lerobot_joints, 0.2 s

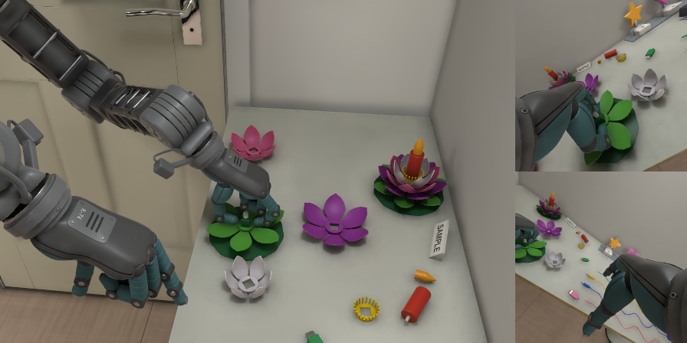R joints 34 53 -28 135 44 -97 51, 459 -227 173, 0 0 -100, 100 0 0, 69, tips 15 -10 124, 15 103 124, 6 44 75, -10 40 66. L joints 29 14 -42 103 5 -85 46, 553 38 18, 3 -5 -100, -100 0 -3, 14, tips 17 -27 107, 17 -66 108, 6 -45 63, -10 -43 56. Torso joints 286. Base. Camera 639 -572 647, -9 76 -64, 99 11 0
{"right_j1.pos": 34.2, "right_j2.pos": 53.4, "right_j3.pos": -27.9, "right_j4.pos": 135.3, "right_j5.pos": 43.7, "right_j6.pos": -97.4, "right_j7.pos": 50.7, "right_grip.pos": 72, "right_thumb_x.pos": 15.2, "right_thumb_y.pos": -10.2, "right_thumb_z.pos": 123.6, "right_index_x.pos": 15.1, "right_index_y.pos": 103.4, "right_index_z.pos": 124.5, "right_middle_x.pos": 6.2, "right_middle_y.pos": 43.7, "right_middle_z.pos": 74.6, "right_ring_x.pos": -10.1, "right_ring_y.pos": 40.4, "right_ring_z.pos": 66.4, "left_j1.pos": 28.6, "left_j2.pos": 13.7, "left_j3.pos": -42.5, "left_j4.pos": 103.5, "left_j5.pos": 4.7, "left_j6.pos": -84.9, "left_j7.pos": 45.8, "left_grip.pos": 14, "left_thumb_x.pos": 17.2, "left_thumb_y.pos": -26.6, "left_thumb_z.pos": 106.8, "left_index_x.pos": 17.3, "left_index_y.pos": -66.0, "left_index_z.pos": 108.2, "left_middle_x.pos": 6.1, "left_middle_y.pos": -44.7, "left_middle_z.pos": 63.3, "left_ring_x.pos": -10.3, "left_ring_y.pos": -42.9, "left_ring_z.pos": 56.5, "t1.pos": 286.3, "forward.pos": 0.0, "left.pos": 0.0, "turn_left.pos": 0.0}

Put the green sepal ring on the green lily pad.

{"right_j1.pos": 34.2, "right_j2.pos": 53.4, "right_j3.pos": -27.9, "right_j4.pos": 135.3, "right_j5.pos": 43.7, "right_j6.pos": -97.4, "right_j7.pos": 50.7, "right_grip.pos": 72, "right_thumb_x.pos": 15.1, "right_thumb_y.pos": -10.3, "right_thumb_z.pos": 124.0, "right_index_x.pos": 15.0, "right_index_y.pos": 103.4, "right_index_z.pos": 124.7, "right_middle_x.pos": 6.3, "right_middle_y.pos": 43.6, "right_middle_z.pos": 75.1, "right_ring_x.pos": -9.8, "right_ring_y.pos": 40.1, "right_ring_z.pos": 66.6, "left_j1.pos": 28.1, "left_j2.pos": 13.9, "left_j3.pos": -42.6, "left_j4.pos": 103.0, "left_j5.pos": 4.3, "left_j6.pos": -84.0, "left_j7.pos": 46.0, "left_grip.pos": 17, "left_thumb_x.pos": 16.7, "left_thumb_y.pos": -24.1, "left_thumb_z.pos": 106.8, "left_index_x.pos": 17.4, "left_index_y.pos": -68.0, "left_index_z.pos": 108.2, "left_middle_x.pos": 6.1, "left_middle_y.pos": -44.8, "left_middle_z.pos": 63.2, "left_ring_x.pos": -10.3, "left_ring_y.pos": -42.9, "left_ring_z.pos": 56.4, "t1.pos": 286.3, "forward.pos": 0.0, "left.pos": 0.0, "turn_left.pos": 0.0}
